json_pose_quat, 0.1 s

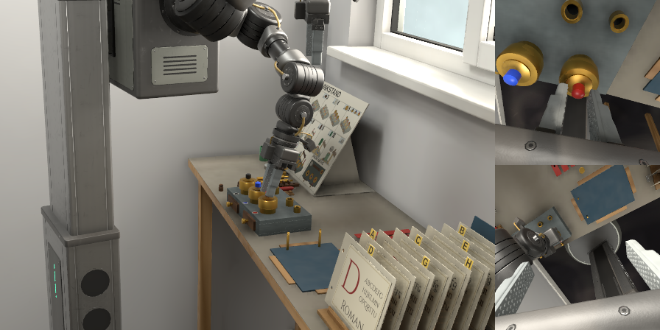R 381 -136 457, 0 0 -100, -45 -89 0, 110. L 360 4 100, -29 4 -96, -14 -99 0, 25. Base. Camera -502 -1456 701, 46 84 -30, 88 -47 3
{"right": {"position": [0.381, -0.136, 0.457], "rotation": [0.001, -0.972, 0.233, -0.001], "gripper": 0.110}, "left": {"position": [0.360, 0.004, 0.100], "rotation": [0.011, -0.986, 0.070, 0.149], "gripper": 0.025}, "base": [0.000, 0.000, 0.000]}

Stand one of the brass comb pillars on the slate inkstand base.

{"left": {"position": [0.364, 0.009, 0.117], "rotation": [0.012, -0.987, 0.075, 0.145]}}
